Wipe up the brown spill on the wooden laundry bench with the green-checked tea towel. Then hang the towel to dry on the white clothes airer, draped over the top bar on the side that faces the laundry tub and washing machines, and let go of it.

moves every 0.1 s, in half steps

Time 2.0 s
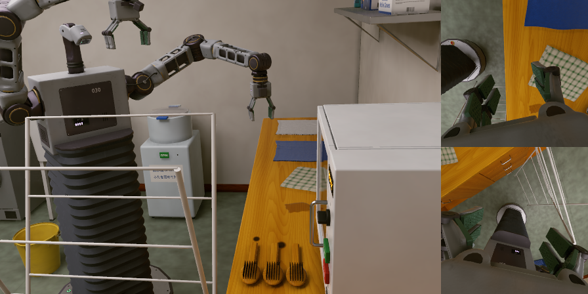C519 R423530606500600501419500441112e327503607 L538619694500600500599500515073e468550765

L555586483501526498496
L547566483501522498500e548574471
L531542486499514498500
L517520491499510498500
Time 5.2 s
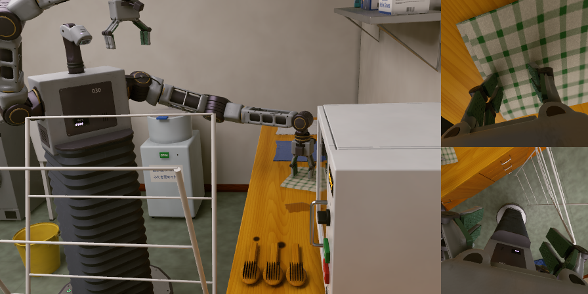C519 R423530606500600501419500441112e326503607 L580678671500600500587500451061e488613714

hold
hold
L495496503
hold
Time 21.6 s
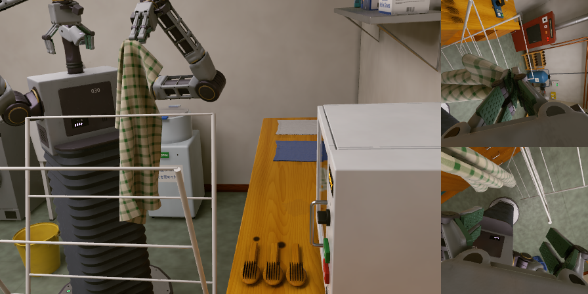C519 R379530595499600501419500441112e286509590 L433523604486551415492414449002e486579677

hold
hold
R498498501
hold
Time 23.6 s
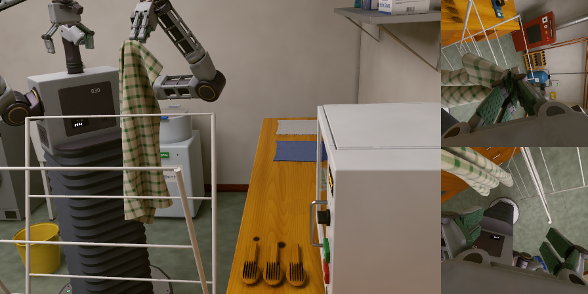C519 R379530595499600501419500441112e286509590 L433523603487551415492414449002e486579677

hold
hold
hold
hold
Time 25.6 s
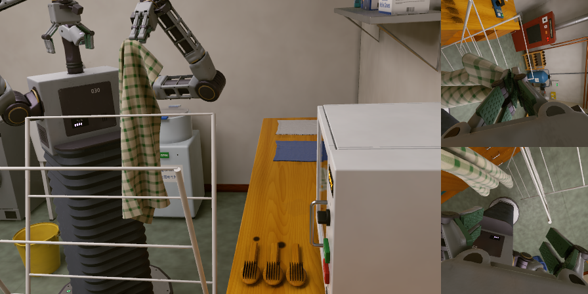C519 R379530595499600501419500441112e286509590 L433523603487551415492414449002e486579677

hold
hold
hold
hold
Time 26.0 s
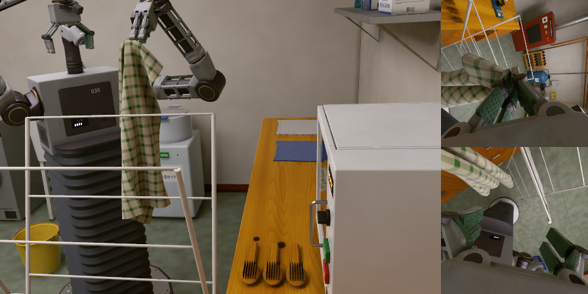C519 R379530595499600501419500441112e286509590 L433523603487551415492414449002e486579677

hold
hold
hold
hold
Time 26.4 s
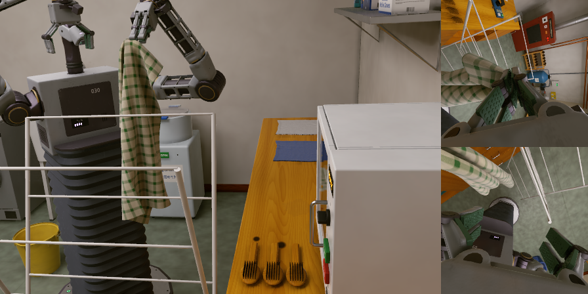C519 R379530595499600501419500441112e286509590 L433523603487551415492414449002e486579677

hold
hold
hold
hold
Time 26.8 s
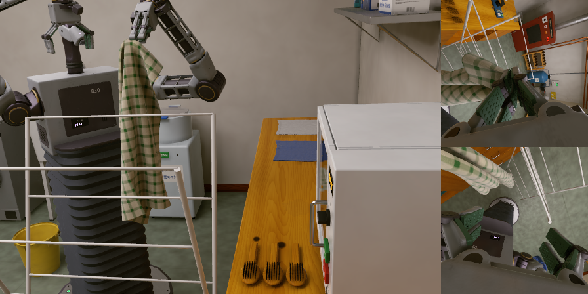C519 R379530595499600501419500441112e286509590 L433523603487551415492414449002e486579677

hold
hold
hold
hold
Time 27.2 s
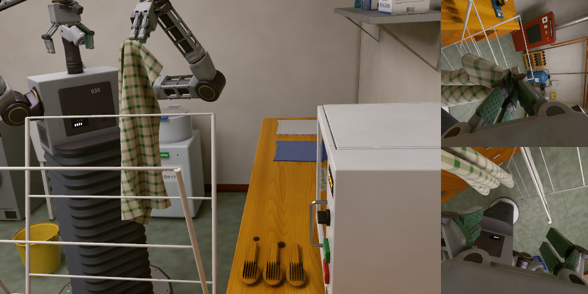C519 R379530595499600501419500441112e286509590 L433523603487551415492414449002e486579677

hold
hold
hold
hold
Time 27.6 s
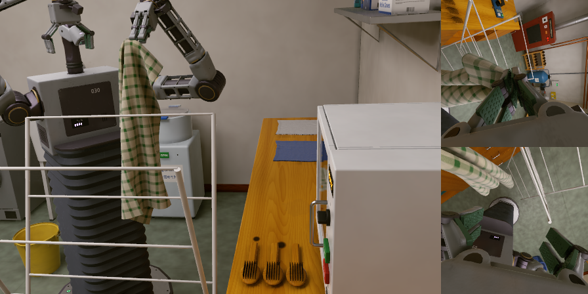C519 R379530595499600501419500441112e286509590 L433523603487551415492414449002e486579677

hold
hold
hold
hold
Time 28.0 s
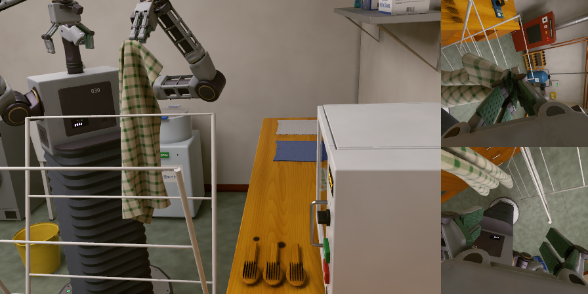C519 R379530595499600501419500441112e286509590 L433523603487551415492414449002e486579677

hold
hold
hold
hold
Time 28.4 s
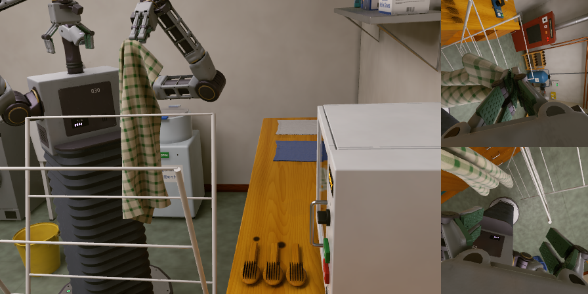C519 R379530595499600501419500441112e286509590 L433523603487551415492414449002e486579677

hold
hold
hold
hold
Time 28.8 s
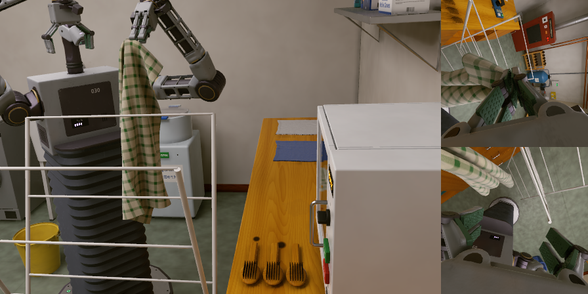C519 R379530595499600501419500441112e286509590 L433523603487551415492414449002e486579677

hold
hold
hold
hold
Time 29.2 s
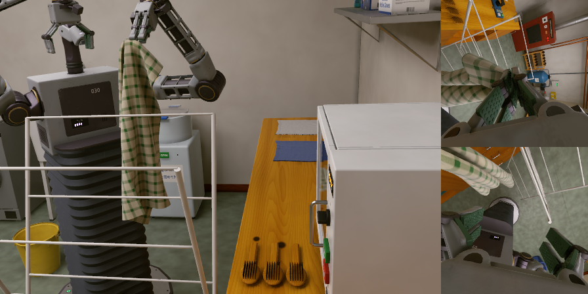C519 R379530595499600501419500441112e286509590 L433523603487551415492414449002e486579677

hold
hold
hold
hold
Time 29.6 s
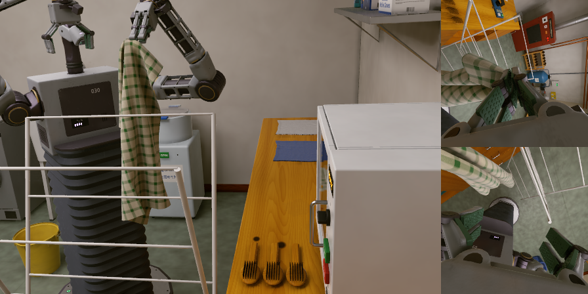C519 R379530595499600501419500441112e286509590 L433523603487551415492414449002e486579677

L492496458
L484494414
L479494389502500501500
L479492387
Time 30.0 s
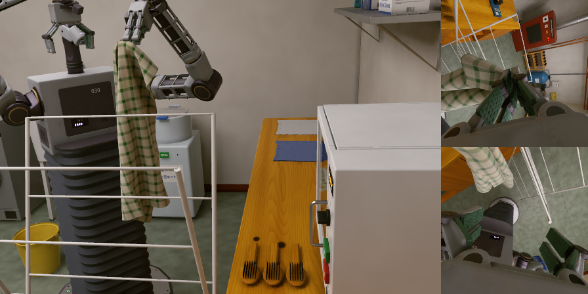C519 R379530595499600501419500441112e286509590 L431523586486553416492415448003e482577670

L479492389
L480492394498498499500
L481492396
L483492397498500499500
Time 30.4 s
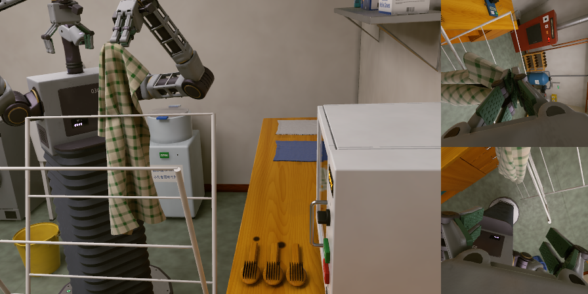C519 R379530595499600501419500441112e286509590 L427522563487553416492415447003e474572658

L482494392
L482492392498498499500
L482492392498498499500
L481492394
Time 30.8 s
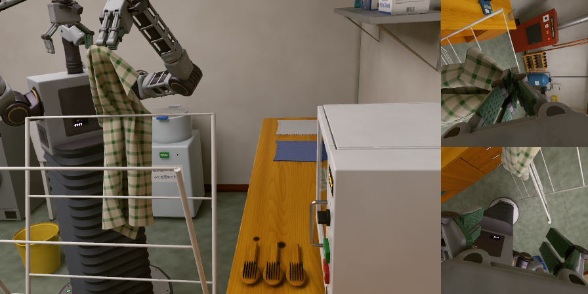C519 R379530595499600501419500441112e286509590 L424521540487554417492416446003e464566648

L483494397498500499500
L484496406500498500500
L486504414501498498500
L487514423502498499500
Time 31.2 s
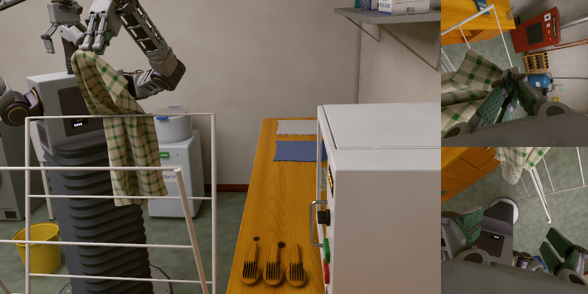C519 R378530595499600501419500441112e285509590 L420522520487556418492417445003e449558640

L491526433504500499500
L491552441511500499500
R501498504 L492578450518498497500
L495596469522498496500
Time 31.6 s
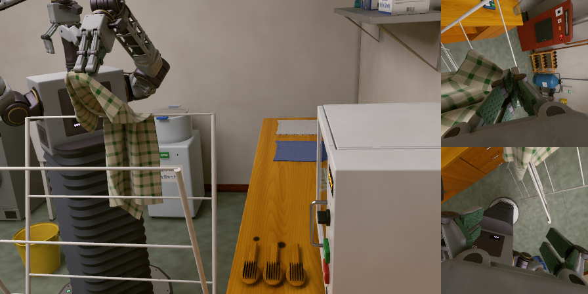C519 R378530595499600501419500441112e285509590 L418535507488565425491424436003e435554634

L498604491524500497500
L502608509525500495500
R503498505498500499500 L504604522526500495500
L505598539528500496500
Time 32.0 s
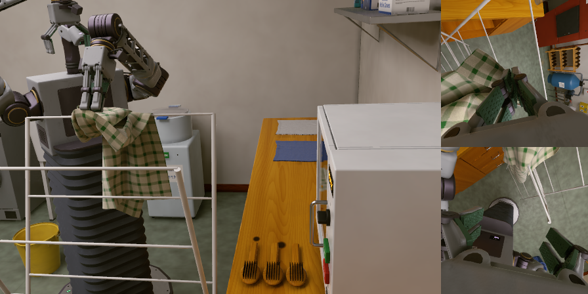C519 R378530595500600501419500441112e286509590 L419557508491578438489437423002e434561632

L507590554528500496500e532540503
L509576569528500496500
R500496506 L511562583528500498500
L512550591528500498500
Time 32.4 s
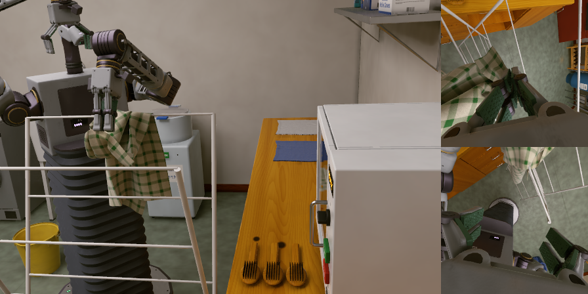C519 R378530595500600500419500441112e285509590 L420573522493588454487453413002e444571634

L514542594528500498500
L513538596526502497500
L511534589523502499500
L508520559517500499500
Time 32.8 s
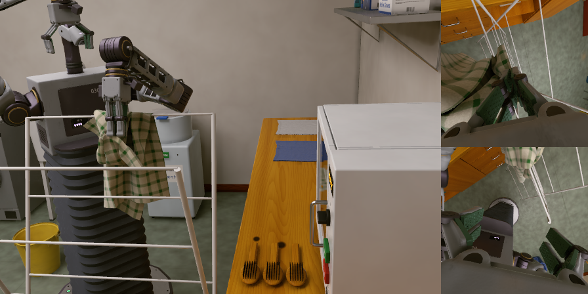C519 R378530595500600500419500441112e285509590 L423582540495595468486468406002e454580639

L503502524
hold
hold
hold
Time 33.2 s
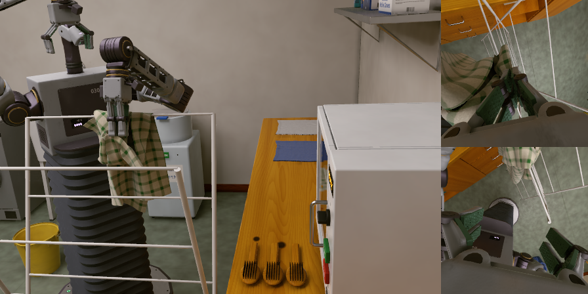C519 R378530595500600500419500441112e285509590 L423582541496595471486470406002e455580639

hold
L503498505
L505498506
hold
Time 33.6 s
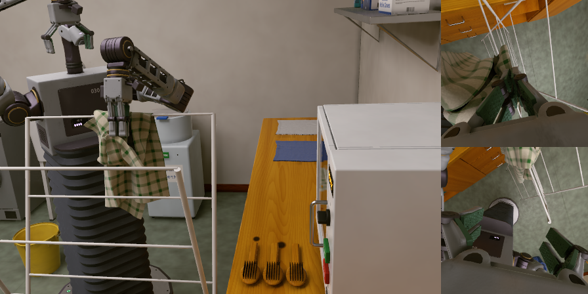C519 R378530595500600500419500441112e285509590 L424582542496595471486470406002e455580639

L501496504
hold
hold
hold
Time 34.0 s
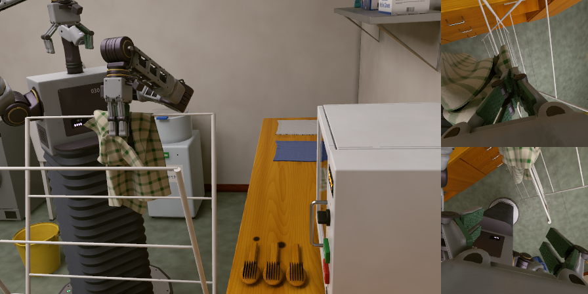C519 R378530595500600500419500441112e285509590 L424582542496595471486470406002e455580639

hold
hold
hold
hold
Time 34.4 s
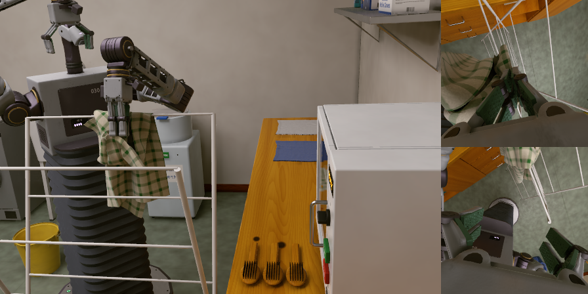C519 R378530595500600500419500441112e285509590 L424582542496595471486470406002e455580639

hold
hold
hold
hold
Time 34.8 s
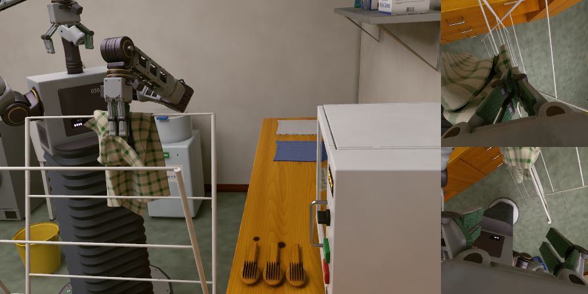C519 R378530595500600500419500441112e285509590 L424582542496595471486470406002e455580639

hold
hold
hold
hold
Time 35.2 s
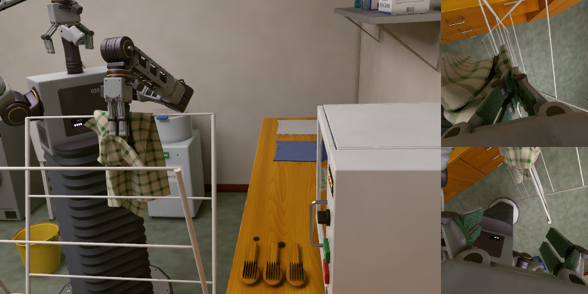C519 R378530595500600500419500441112e285509590 L424582542496595471486470406002e455580639

hold
hold
hold
hold
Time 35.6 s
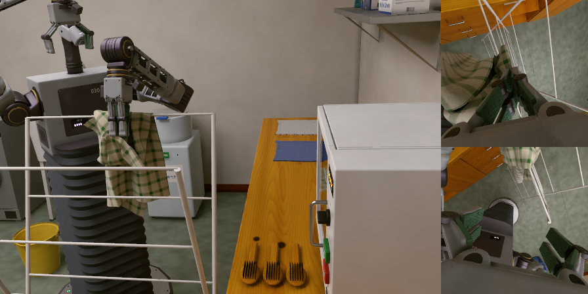C519 R378530595500600500419500441112e285509590 L424582542496595471486470406002e455580639

hold
hold
L501496504500500500532
hold
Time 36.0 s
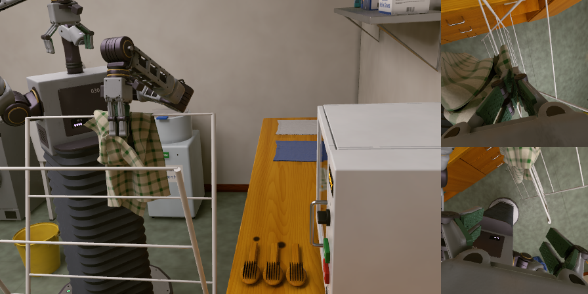C519 R378530595500600500419500441112e285509590 L424582542496596471486470405007e455580639

hold
hold
hold
hold
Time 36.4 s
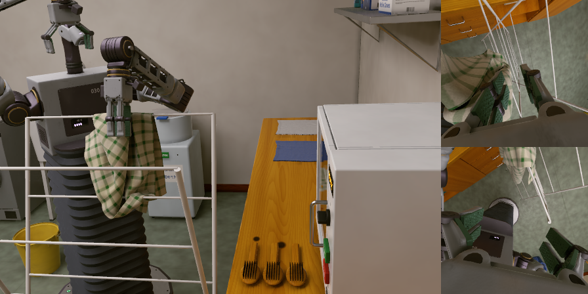C519 R378530595500600500419500441112e285509590 L424582542496596471486470405035e455580639

L499496504500500500509
L499464502498500501500
L500420500493500502516
L499390502489502501500
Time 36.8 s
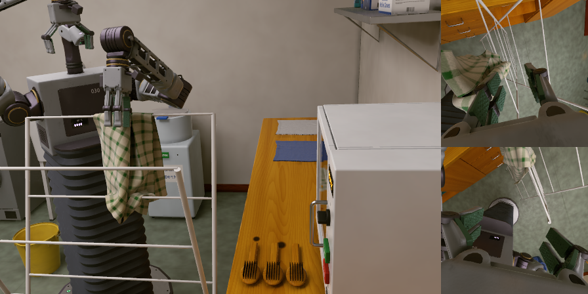C519 R379530595500600500419500441112e285509590 L424572541494595468486468406051e454576639

L499384504487502500506
L502384515485500502500e495438509
L505390531482500503503e516440524
L510394551480500503500e536448540
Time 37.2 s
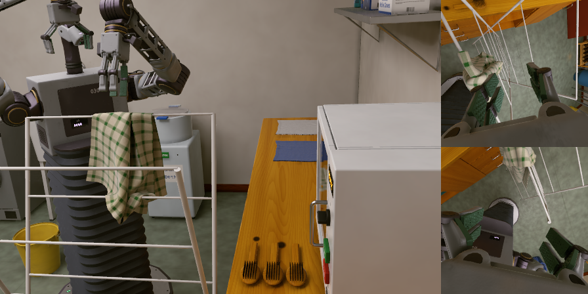C519 R378530595500600500419500441112e285509590 L424549545493590458486457411058e453563641

L512402564478500504500e550456550
L512406572478500504500e548470550
L512408572478500504500e539480543
L507434554485500502500
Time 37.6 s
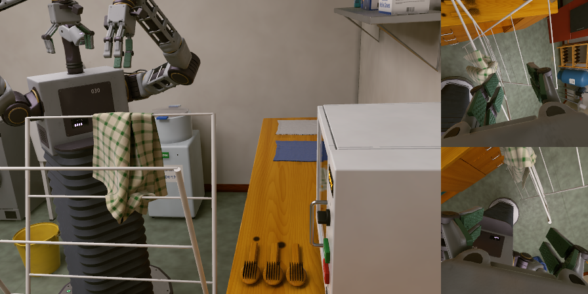C519 R379530595500600500419500441112e285509590 L427530559491582444487443419058e463556651

hold
R498498499 L499496504
hold
hold
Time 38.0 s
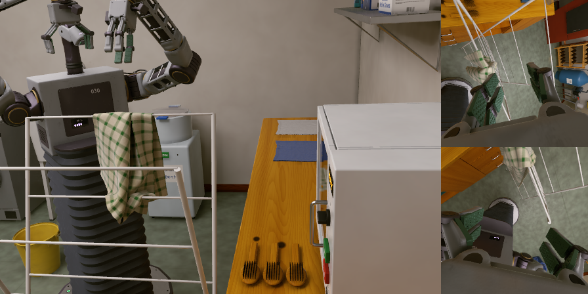C519 R378530595500600500419500441112e286509590 L427529560491582444487443419058e464555652

hold
hold
hold
hold
